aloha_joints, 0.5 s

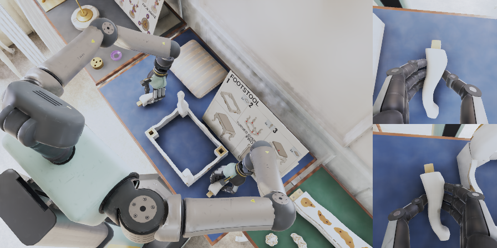R joints 75 48 -117 90 -63 20 48, 351 -271 27, -47 26 -84, 20 96 19, 27, tips 0 -22 144, 23 25 146, 0 23 147, -23 19 145. L joints 80 17 -129 62 -74 28 33, 450 236 29, -51 9 -86, 18 98 -1, 27, tips 0 22 144, 23 -24 147, 0 -22 146, -23 -22 146. Torso joints 824. Base. Camera 124 -416 1379, 23 30 -93, 67 -74 -7
[1.395, 0.293, -2.245, 1.087, -1.284, 0.496, 0.579, 0.21, 0.000, 0.022, 0.144, 0.023, -0.024, 0.147, 0.000, -0.022, 0.146, -0.023, -0.022, 0.146, 1.304, 0.838, -2.041, 1.570, -1.094, 0.352, 0.846, 0.21, 0.000, -0.022, 0.144, 0.023, 0.025, 0.146, 0.000, 0.023, 0.147, -0.023, 0.019, 0.145, 0.824, 0.000, 0.000, 0.000]

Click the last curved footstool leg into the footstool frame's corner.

[1.448, 0.334, -2.216, 1.172, -1.321, 0.485, 0.602, 0.10, 0.000, 0.001, 0.135, 0.023, -0.010, 0.143, 0.000, -0.011, 0.143, -0.023, -0.012, 0.143, 1.348, 0.877, -2.020, 1.639, -1.139, 0.352, 0.871, 0.09, 0.000, 0.006, 0.130, 0.023, 0.007, 0.141, 0.000, 0.002, 0.140, -0.023, 0.006, 0.141, 0.824, 0.000, 0.000, 0.000]
